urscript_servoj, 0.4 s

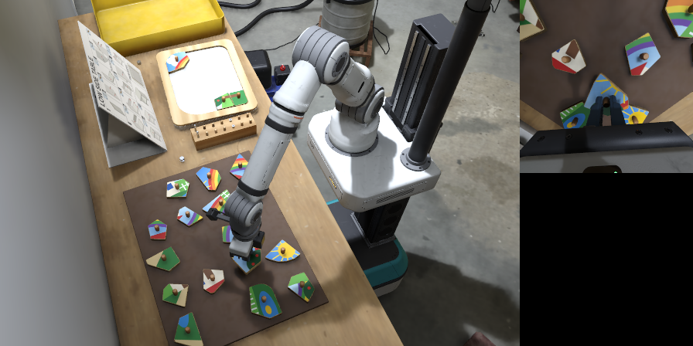R joints -31 33 108 1 39 69, 495 266 942, 0 1 -100, -62 -79 0, 11. Torso joints 543. Base. Camera 652 827 2078, -20 -56 -80, -94 34 -1
servoj([-0.5461, 0.5680, 1.8926, 0.0106, 0.6783, 1.2017])
rq_move(228)
set_torso([0.543])
set_base([0.000, 0.000, 0.0000])

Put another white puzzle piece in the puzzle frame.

servoj([-0.4264, 0.4033, 1.9947, 0.0138, 0.7396, 0.9262])
rq_move(254)
set_base([0.000, 0.000, 0.0001])
